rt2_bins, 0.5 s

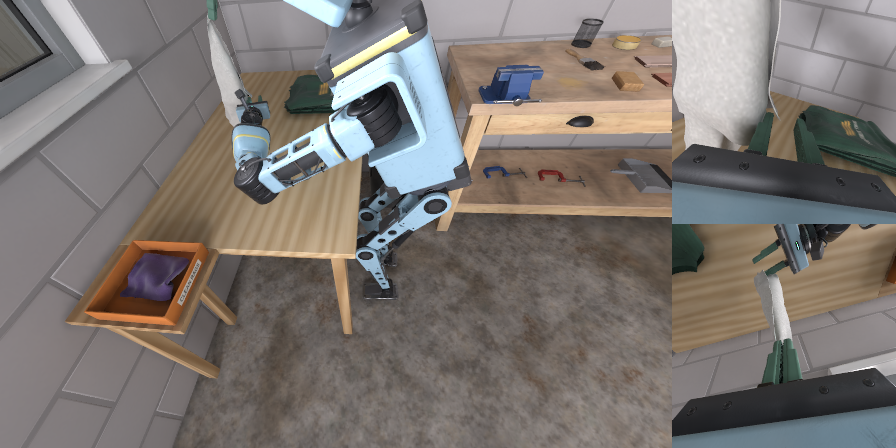R 572 -173 1252, 33 8 -94, -1 100 8, 1. L 527 -187 973, 25 -97 -3, -97 -25 0, 30. Base. Camera 49 820 1481, 14 -62 -77, -99 -12 -8

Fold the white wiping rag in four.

0 128 128 128 128 128 128 255 128 120 134 128 128 128 193 128 128 128
